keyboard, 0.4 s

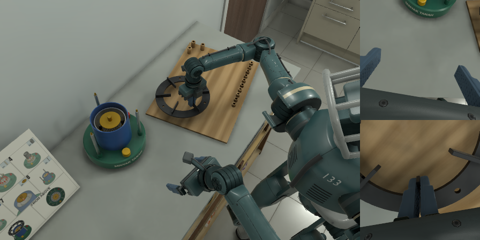R 69 1056 857, 1 100 -1, 80 0 60, 5. L 28 867 429, -47 76 45, 68 0 73, 110. Base. Camera 1127, 1 81 59, 100 -2 0

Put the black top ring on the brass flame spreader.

R> a29 r84 s21 q3 x5
